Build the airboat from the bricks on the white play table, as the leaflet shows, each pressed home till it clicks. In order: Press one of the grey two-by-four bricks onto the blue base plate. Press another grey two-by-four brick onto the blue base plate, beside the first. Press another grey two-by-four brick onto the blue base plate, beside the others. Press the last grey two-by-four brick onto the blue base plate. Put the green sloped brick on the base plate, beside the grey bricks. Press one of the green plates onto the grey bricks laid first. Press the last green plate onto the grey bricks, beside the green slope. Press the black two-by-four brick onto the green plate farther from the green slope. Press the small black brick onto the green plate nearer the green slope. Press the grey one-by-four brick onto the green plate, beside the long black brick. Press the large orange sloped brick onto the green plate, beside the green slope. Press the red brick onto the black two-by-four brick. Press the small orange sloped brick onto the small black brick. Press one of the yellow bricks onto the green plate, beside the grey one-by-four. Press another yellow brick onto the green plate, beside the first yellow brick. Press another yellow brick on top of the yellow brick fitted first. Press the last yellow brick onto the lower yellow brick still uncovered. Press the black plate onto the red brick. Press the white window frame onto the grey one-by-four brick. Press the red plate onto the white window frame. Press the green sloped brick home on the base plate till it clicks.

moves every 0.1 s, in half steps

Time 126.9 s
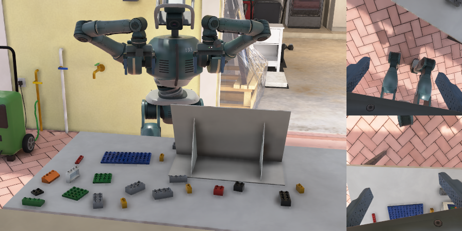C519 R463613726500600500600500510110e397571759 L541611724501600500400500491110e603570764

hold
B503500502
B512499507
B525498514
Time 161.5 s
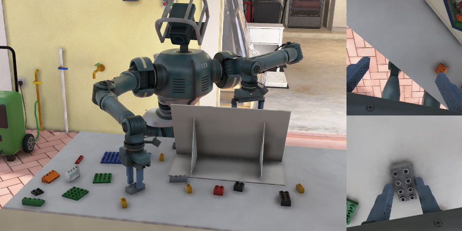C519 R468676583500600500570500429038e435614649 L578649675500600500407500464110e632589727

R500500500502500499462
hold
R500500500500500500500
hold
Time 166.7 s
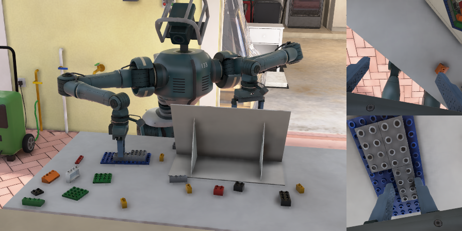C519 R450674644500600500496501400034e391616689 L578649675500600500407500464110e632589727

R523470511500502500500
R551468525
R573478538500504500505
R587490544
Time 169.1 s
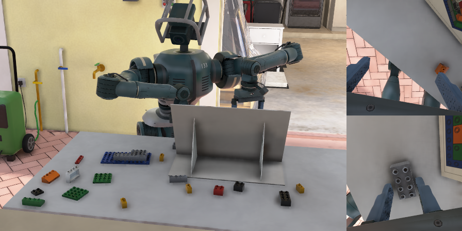C519 R508674674500600500488500401039e439607648 L578649675500600500407500464110e632589727

R500510500
R500504500
hold
R500500500500498500461
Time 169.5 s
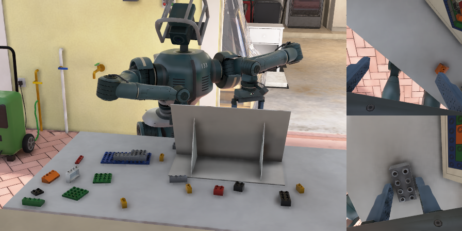C519 R508676674500600500488500401039e439608648 L578649675500600500407500464110e632589727

hold
hold
hold
R500496500
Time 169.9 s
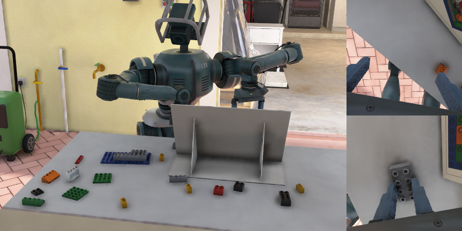C519 R508676674500600500488500401025e439608648 L578649675500600500407500464110e632589727

R496478499
R487458494
R463450485500498500500
R438450475
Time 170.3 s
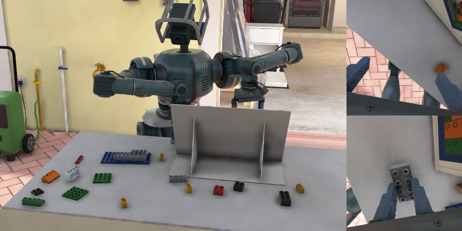C519 R504668673500600499489500401025e433605651 L578649675500600500407500464110e632589727

R421464468501496502500
R411478463501496502500
R406490463501496502500
R406498463
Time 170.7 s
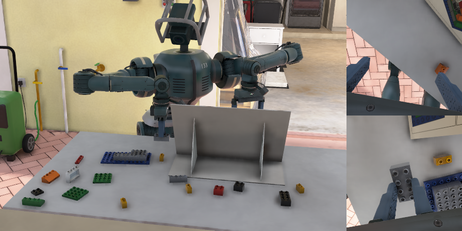C519 R486663665500600500492500400025e412607663 L578649675500600500407500464110e632589727

R406500463501496502500
R406502463
R405502464500496500500
R409504464
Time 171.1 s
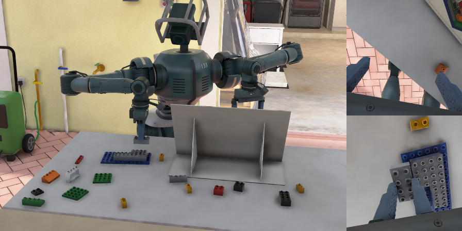C519 R466663658501600500494500400025e395613682 L578649675500600500407500464110e632589727

R419508469499498503500
R433512473499498503500
R454516482
R473518488500498500500
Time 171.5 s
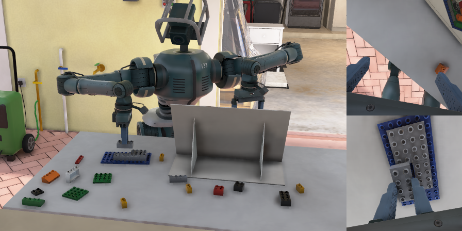C519 R452665652500600500496500400025e390617693 L578649675500600500407500464110e632589727

R487512494
hold
hold
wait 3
R501500502
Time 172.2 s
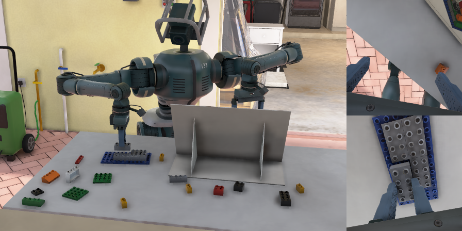C519 R450667651500600500496500400025e389617694 L578649675500600500407500464110e632589727

hold
hold
hold
R500508500
R500514500
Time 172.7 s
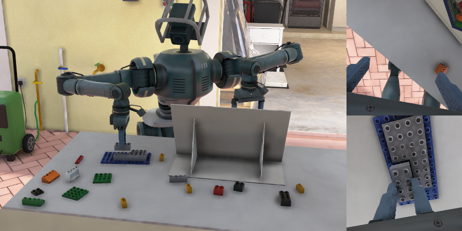C519 R450667652500600500496500400025e389617694 L578649675500600500407500464110e632589727

R500518500
R501518497
R501518497
R502516499
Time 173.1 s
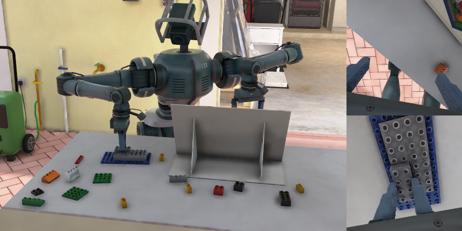C519 R451671651500600500496500400025e389617694 L578649675500600500407500464110e632589727

R502512499
R500508500
R500506500
R500506500
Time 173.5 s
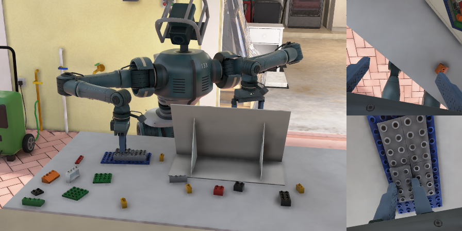C519 R451673651500600500496500400025e389617694 L578649675500600500407500464110e632589727

hold
hold
R500500500
R500494500
R499492498
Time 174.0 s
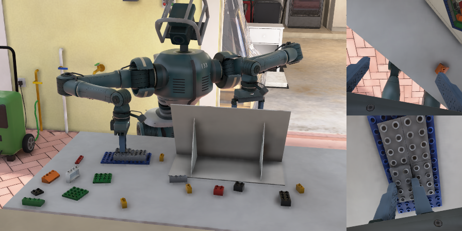C519 R451673651500600500496500400025e389617694 L578649675500600500407500464110e632589727

R499494498498500501500
R499500498
R500504500
R500506500
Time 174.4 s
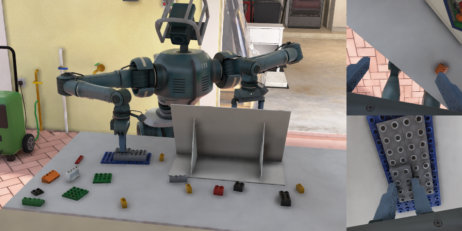C519 R451673651500600499496499400025e389617694 L578649675500600500407500464110e632589727

R500506500
R500506500
R500506500
hold
hold
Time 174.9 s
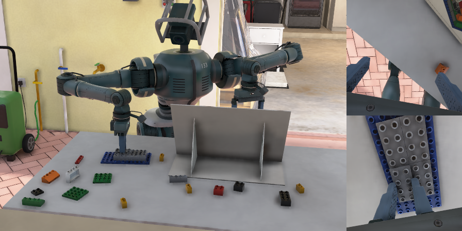C519 R451673651500600499496499400025e389617694 L578649675500600500407500464110e632589727

R500504500500500500510
R500504500500500500507
hold
hold
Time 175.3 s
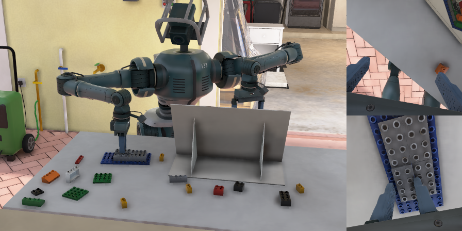C519 R451673651500600499496499400032e389617694 L578649675500600500407500464110e632589727

R501498502
R501488502
R500484500
R500490500502500499500
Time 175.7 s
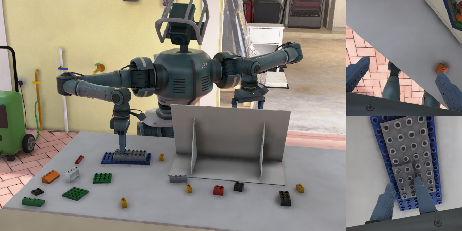C519 R451671651500600499496499400032e389617694 L578649675500600500407500464110e632589727

R500496500
hold
hold
R500500500501500502480
hold
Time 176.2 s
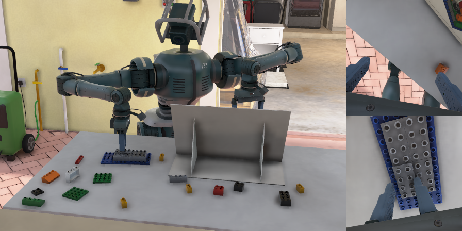C519 R451671651500600500496500400032e389617694 L578649675500600500407500464110e632589727

R500500500500500500500
hold
R500502500
R500506500
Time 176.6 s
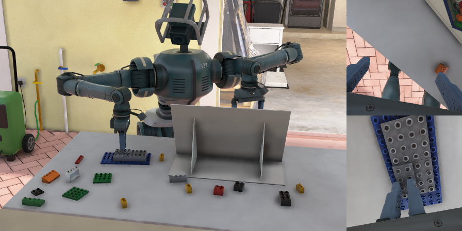C519 R451671651500600500496500400012e389617694 L578649675500600500407500464110e632589727

R500512500
R500520500
R500524500
R499530503
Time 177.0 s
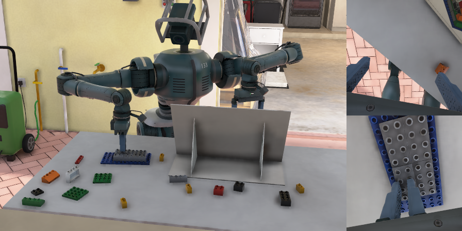C519 R451673651500600499496499400012e389617694 L578649675500600500407500464110e632589727

R499536503
R499536503
R499534503
R499524503
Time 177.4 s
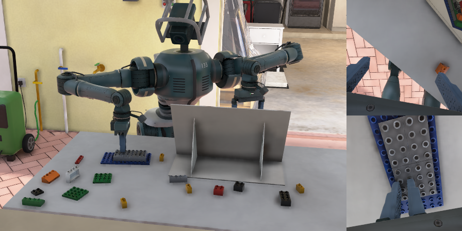C519 R451673651500600498496498400012e389617694 L578649676500600500407500464110e632589727

R499512503
R501498502
R500486500
R500482500
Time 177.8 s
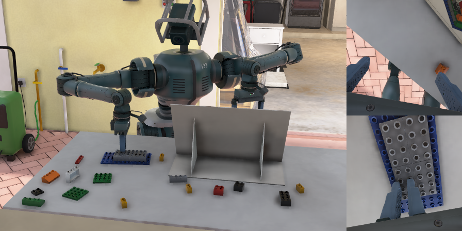C519 R451673651500600500496500400012e389617693 L578649675500600500407500464110e632589727

hold
hold
hold
hold
R499498498500502500500
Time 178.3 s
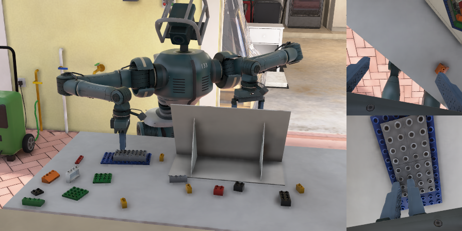C519 R451671651500600500496500400012e389617694 L578649675500600500407500464110e632589727

R491484486494510500500
R481472471490520501500
R467472454485528501500
R460480442484532502540
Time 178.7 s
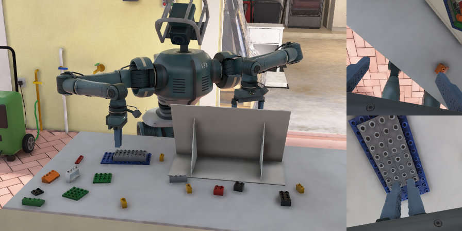C519 R446666644499600492480492402012e389617695 L578649675500600500407500464110e632589727

R456490435481532500540
R456494435481532500540
R455498437482532498540
R454498436482532498540
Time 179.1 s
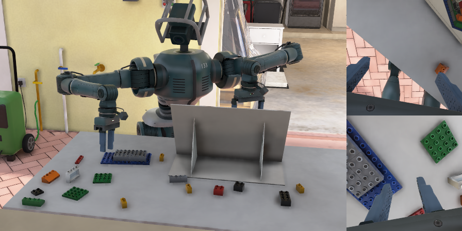C519 R437665632497598481460481410042e388617696 L578649675500600500407500464110e632589727

R456500435482530496538
R456500435479530495500
R457500437481530494500
R457498437481530494500
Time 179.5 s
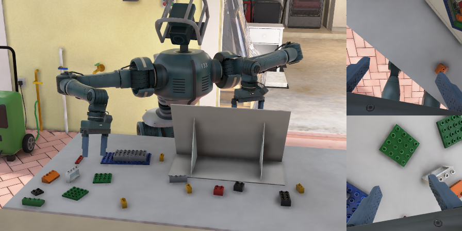C519 R427664616494594468438471427080e388617696 L578649675500600500407500464110e632589727

R456498435480530492500
R457498437480530492500
R457498437480530490500
R457498437480530490500
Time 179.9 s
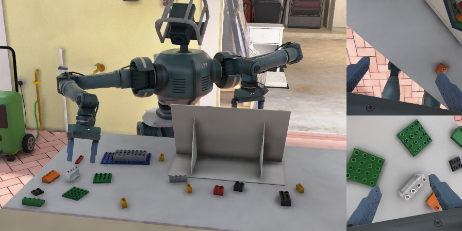C519 R417664602492589456421467448080e389616694 L578649675500600500407500464110e632589727

R455498437479528488500
R457498437479528488500
R457498437479528488500
R459498436478526486500
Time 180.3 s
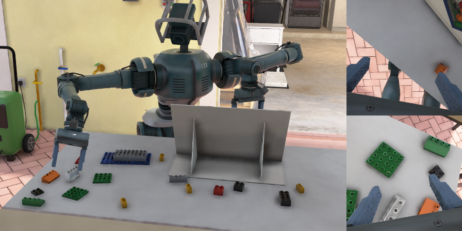C519 R408663588489583445410469470080e391616690 L578649675500600500407500464110e632589727

R457498437480526484500
R456498435480526484500
R457498437480524484500
R457498437477524483500
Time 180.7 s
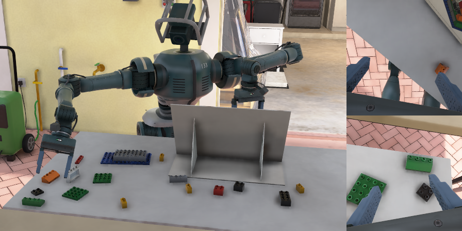C519 R398663575488575435403478492080e394617685 L578649675500600500407500464110e632589727

R457502437477524483500e518496468 Le500500500
R459506438479524482500
R462510441478522480500
R465524449479520482500
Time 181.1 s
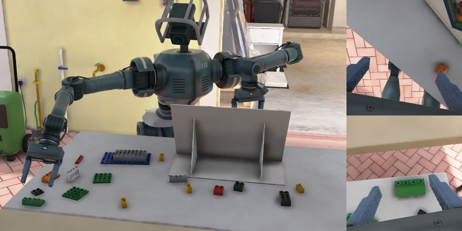C519 R390664563487567427401490509080e398617677 L578649675500600500407500464110e632589727

R475530464484516484500
R487528481488510489500
R495516493494504494500
hold
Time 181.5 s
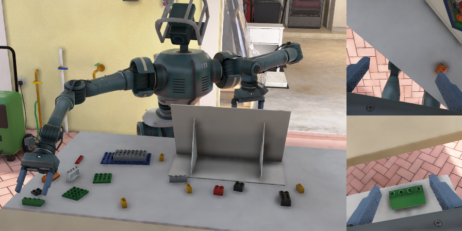C519 R387670558486562423402500518080e401619673 L578649675500600500407500464110e632589727

hold
hold
R502524499
R504544499
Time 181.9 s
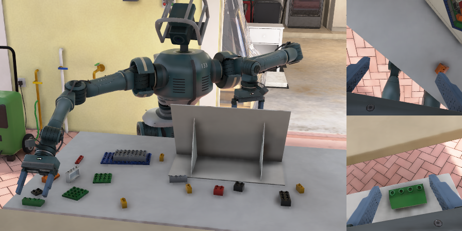C519 R387673558486562423402500518080e402620673 L578649675500600500407500464110e632589727

R502544499
R500526500
hold
R500502500
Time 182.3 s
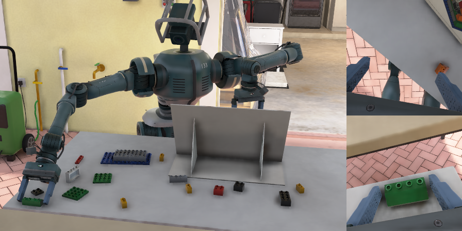C519 R387678558486562423402500518080e403622671 L578649675500600500407500464110e632589727

hold
R500500500500500500460
R500500500500500500460
R500500500500500500460
R500500500500500500460
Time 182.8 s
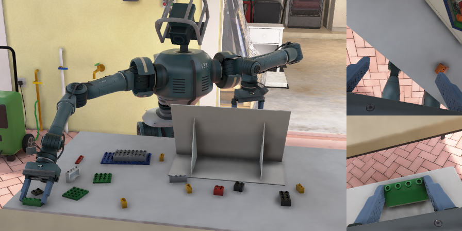C519 R387678558486562423402500518063e403622671 L578649675500600500407500464110e632589727

R500500500500500500460
R500500500500500500490
R500486500500500500490
R500460500500498500490
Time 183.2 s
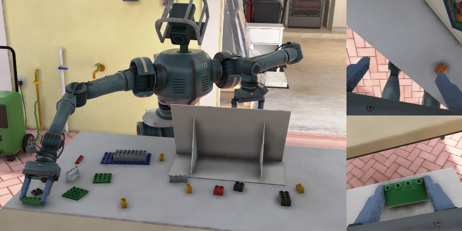C519 R387677558486562423402500518063e403621672 L578649675500600500407500464110e632589727

R503438514500490500500
R509430539500476500500
R514440565500466500500
R517460585500460500500
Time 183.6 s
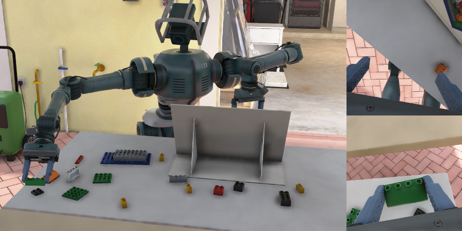C519 R389663565497562421400499503063e395618682 L578649675500600500407500464110e632589727

R519480595499460498500
R519492602501460497500
R521498603502460499500e472502588 Le500500500
R522500605500460500500e478510588
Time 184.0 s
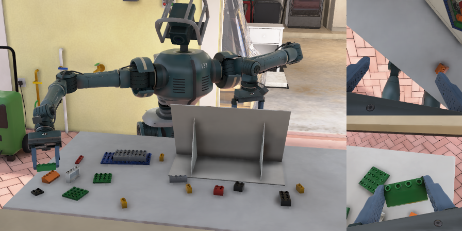C519 R393660589522562425404499471063e387617702 L578649675500600500407500464110e632589727

R520502605499460498500e484512586
R520502605502460499500e490516575
R520502605502460499500
R518502606501460497500
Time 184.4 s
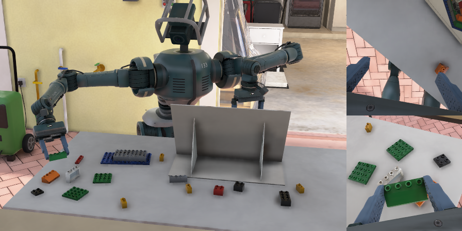C519 R398661612543562434416499445063e384620720 L578649675500600500407500464110e632589727

R517502609502460499500
R518500606502460499500
R518500606502460499500e509516561
R517502609501460497500e510520554
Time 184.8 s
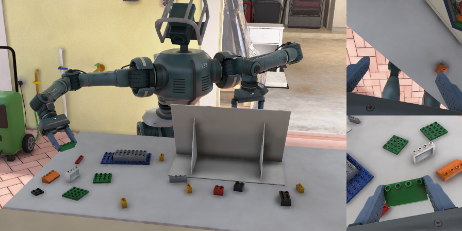C519 R401661631558562447433499426063e385623733 L578649675500600500407500464110e632589727

R518502610501460497500e512516551
R518504610502460499500
R514512607502460499500
R514524605502460499500
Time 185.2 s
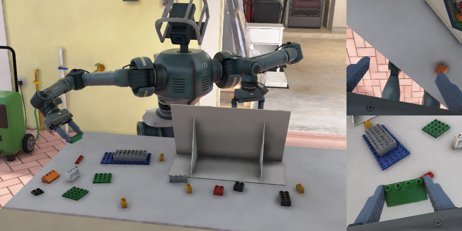C519 R404662654571562465456499410063e388625745 L578649675500600500407500464110e632589727

R511540592502462499500
R509556569502466499500
R504560543502472499500e500516494
R502548518501484502500
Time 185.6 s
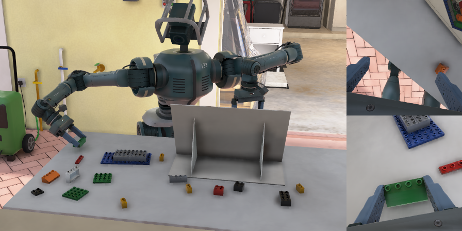C519 R406673670578561485481500402063e389627748 L578649675500600500407500464110e632589727

R499534504501494502500
R498522501
R500512500500500500500
R500508500
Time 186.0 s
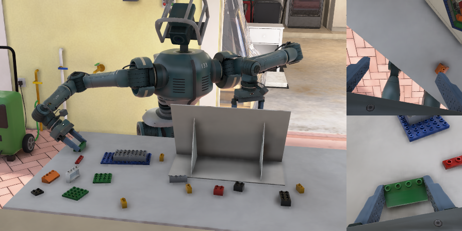C519 R406677670577562486482500402063e389628746 L578649675500600500407500464110e632589727

R500504500
hold
hold
R500500500500500500515
hold
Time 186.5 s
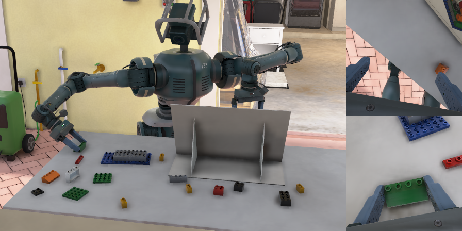C519 R406678670577562486482500402069e389628746 L578649675500600500407500464110e632589727

hold
hold
R500488500
R500468500
